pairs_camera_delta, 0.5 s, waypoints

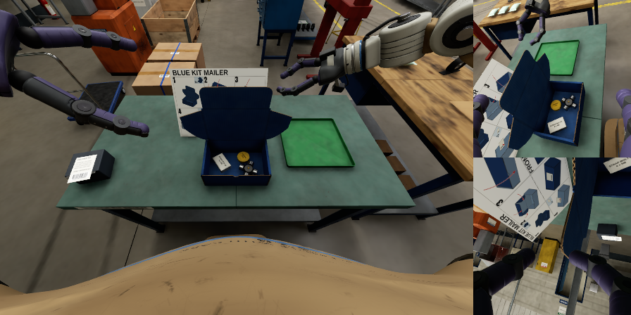R 134 -217 452, -75 0 66, -29 90 -32, 34, tips 0 -26 146, 0 25 146. L -147 -105 219, 76 -4 65, 28 92 -27, 126, tips 0 75 146, 0 -74 147. Base. Head -2 56. Camera 614, 0 -55 -83

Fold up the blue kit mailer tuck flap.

R: position x=-35 y=+14 z=+23 rotation rx=+0.1 ry=+0.0 rz=-0.3 grip=-11 thumb thumb_x=+0 thumb_y=+6 thumb_z=+0 index index_x=+0 index_y=-7 index_z=+0 | L: position x=-8 y=-5 z=+22 rotation rx=-15.0 ry=+1.6 rz=-12.5 grip=-24 thumb thumb_x=+0 thumb_y=-15 thumb_z=+0 index index_x=+0 index_y=+17 index_z=+0 | base forward=+0 left=-1 turn_left=+0.0
